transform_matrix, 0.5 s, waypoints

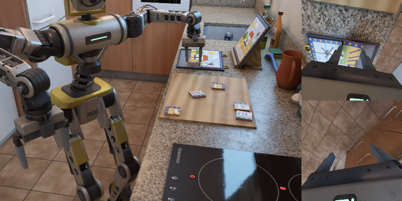R 410 -396 72, 0 0 -100, 0 100 0, 110. L 172 528 45, 7 5 -100, -86 -51 -8, 55. Base. Camera 1072 -652 584, -63 62 -47, 69 72 1
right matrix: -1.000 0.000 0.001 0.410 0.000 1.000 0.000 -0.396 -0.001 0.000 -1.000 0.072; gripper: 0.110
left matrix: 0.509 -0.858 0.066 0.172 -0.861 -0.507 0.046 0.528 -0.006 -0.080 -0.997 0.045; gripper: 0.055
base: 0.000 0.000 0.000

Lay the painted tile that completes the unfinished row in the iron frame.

right matrix: -1.000 0.000 0.000 0.410 0.000 1.000 0.000 -0.396 0.000 0.000 -1.000 0.072
left matrix: 0.598 -0.799 0.067 0.168 -0.802 -0.595 0.054 0.539 -0.003 -0.086 -0.996 0.042; gripper: 0.049
